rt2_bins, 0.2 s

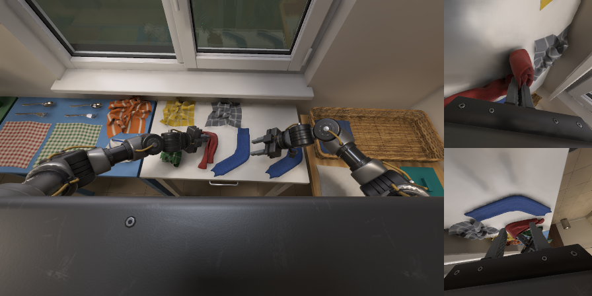R 453 -139 901, 14 68 -72, -98 20 0, 47. L 528 74 851, 46 -59 -67, 65 -30 70, 4. Base. Head 0 64. Camera 112 0 1603, 44 0 -90, 0 -100 0

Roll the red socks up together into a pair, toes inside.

0 127 127 129 131 126 129 145 130 126 130 135 110 106 244 128 128 128 128 128
